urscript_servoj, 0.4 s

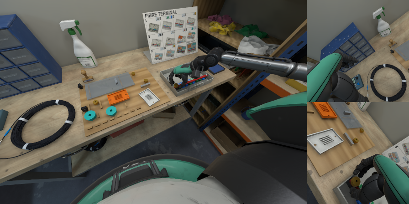R joints 62 83 -73 118 82 -43 -2, 440 -274 958, 0 0 -100, 81 59 0, 31, tips 15 24 124, 24 69 125, 6 71 125, -10 40 64, -22 39 57. L joints 94 86 -42 117 89 -105 37, 361 378 1301, 0 -1 -100, -99 -16 0, 96, tips 15 12 123, 21 -106 124, 4 -106 125, -13 -107 122, -28 -104 102. Torso joints 318. Base. Head -18 52. Camera 95 -23 1364, 54 -19 -82, -30 -95 2
servoj([1.0892, 1.4538, -1.2718, 2.0549, 1.4300, -0.7473, -0.0305]) # right
rq_move(173) # right
set_thumb([0.015, 0.024, 0.124]) # right
set_index([0.024, 0.069, 0.125]) # right
set_middle([0.006, 0.071, 0.125]) # right
set_ring([-0.010, 0.040, 0.064]) # right
set_little([-0.022, 0.039, 0.057]) # right
servoj([1.6469, 1.5026, -0.7265, 2.0356, 1.5534, -1.8361, 0.6391]) # left
rq_move(0) # left
set_thumb([0.015, 0.012, 0.123]) # left
set_index([0.021, -0.106, 0.124]) # left
set_middle([0.004, -0.106, 0.125]) # left
set_ring([-0.013, -0.107, 0.122]) # left
set_little([-0.028, -0.104, 0.102]) # left
set_torso([0.318])
set_base([0.000, 0.000, 0.0000])
set_head([-0.3074, 0.9065])

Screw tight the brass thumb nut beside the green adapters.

servoj([1.1663, 1.2811, -1.2776, 1.7264, 2.0017, -1.0946, -1.1061]) # right
rq_move(174) # right
set_thumb([0.015, 0.025, 0.124]) # right
set_index([0.024, 0.070, 0.125]) # right
set_middle([0.006, 0.070, 0.125]) # right
set_ring([-0.010, 0.040, 0.066]) # right
set_little([-0.022, 0.039, 0.059]) # right
servoj([1.6469, 1.5018, -0.7264, 2.0351, 1.5527, -1.8366, 0.6388]) # left
set_base([0.000, 0.000, -0.0001])
